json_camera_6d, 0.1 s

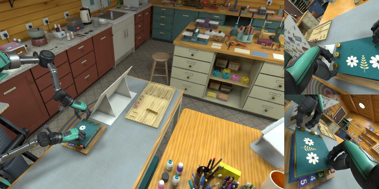R -368 270 1109, 35 58 73, 76 -64 14, 0, tips 15 41 124, 23 56 126, 6 56 126, -10 40 66, -21 39 60. L -392 153 1231, 0 79 62, -98 13 -17, 28, tips 15 -25 124, 24 -68 125, 6 -69 125, -10 -41 66, -21 -39 60. Base. Camera 977, 1 -79 -61
{"right": {"position": [-0.368, 0.270, 1.109], "rotation": [-0.549, -0.503, 0.667, 0.758, -0.636, 0.144], "gripper": 0.000, "thumb": [0.015, 0.041, 0.124], "index": [0.023, 0.056, 0.126], "middle": [0.006, 0.056, 0.126], "ring": [-0.010, 0.040, 0.066], "little": [-0.021, 0.039, 0.060]}, "left": {"position": [-0.392, 0.153, 1.231], "rotation": [0.211, 0.601, -0.771, -0.977, 0.129, -0.167], "gripper": 0.028, "thumb": [0.015, -0.025, 0.124], "index": [0.024, -0.068, 0.125], "middle": [0.006, -0.069, 0.125], "ring": [-0.010, -0.041, 0.066], "little": [-0.021, -0.039, 0.060]}, "base": [0.000, 0.000, 0.000]}

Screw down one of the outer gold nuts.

{"right": {"position": [-0.368, 0.275, 1.113], "rotation": [-0.548, -0.504, 0.667, 0.761, -0.631, 0.149], "gripper": 0.013, "thumb": [0.016, 0.028, 0.127], "index": [0.023, 0.055, 0.125], "middle": [0.006, 0.055, 0.126], "ring": [-0.010, 0.041, 0.066], "little": [-0.021, 0.039, 0.060]}, "left": {"position": [-0.392, 0.154, 1.231], "rotation": [0.646, 0.474, -0.598, -0.763, 0.400, -0.508], "gripper": 0.028, "thumb": [0.015, -0.025, 0.124], "index": [0.024, -0.068, 0.125], "middle": [0.007, -0.069, 0.125], "ring": [-0.010, -0.040, 0.066], "little": [-0.021, -0.039, 0.060]}, "base": [0.000, 0.000, 0.000]}
